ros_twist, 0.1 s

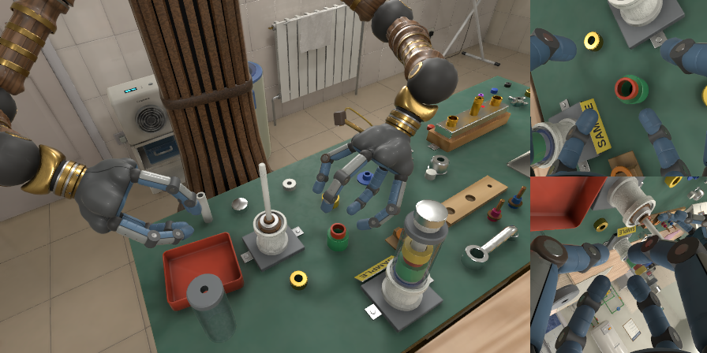R 723 -147 167, 21 77 -60, 15 58 80, 35, tips 0 -28 179, 28 0 179, 1 27 179, -27 0 179. L 758 159 104, 18 -66 -73, -93 -35 9, 100, tips 0 69 179, 70 0 179, 0 -50 179, -49 0 179. Base. Camera 1146 -83 601, -73 16 -67, 30 95 -10

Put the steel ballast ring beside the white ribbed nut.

right_twist: {linear: {x: 0.000, y: 0.000, z: 0.000}, angular: {x: 0.00, y: 0.00, z: 0.00}}
right_gripper: {position: 0.036}
right_thumb: {thumb_x: 0.000, thumb_y: 0.000, thumb_z: 0.000}
right_index: {index_x: 0.000, index_y: 0.000, index_z: 0.000}
right_middle: {middle_x: 0.000, middle_y: 0.000, middle_z: 0.000}
right_ring: {ring_x: 0.000, ring_y: 0.000, ring_z: 0.000}
left_twist: {linear: {x: -0.037, y: -0.001, z: 0.061}, angular: {x: 0.19, y: -1.14, z: -1.05}}
left_gripper: {position: 0.100}
left_thumb: {thumb_x: 0.000, thumb_y: 0.000, thumb_z: 0.000}
left_index: {index_x: 0.000, index_y: 0.000, index_z: 0.000}
left_middle: {middle_x: 0.000, middle_y: 0.000, middle_z: 0.000}
left_ring: {ring_x: 0.000, ring_y: 0.000, ring_z: 0.000}
cmd_vel: {linear: {x: 0.000, y: 0.000}, angular: {z: 0.00}}
